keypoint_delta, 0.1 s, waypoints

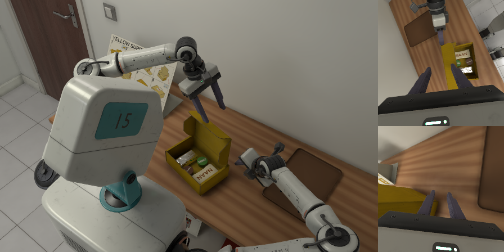R 201 1004 755, -19 79 58, 64 55 -54, 40. L 87 803 838, 36 93 -5, -76 26 -59, 65. Base. Camera 1064, 0 72 69, 100 0 0

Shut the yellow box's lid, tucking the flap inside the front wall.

R504500507496501498497501500 L502500502501500500499501503 B500500500
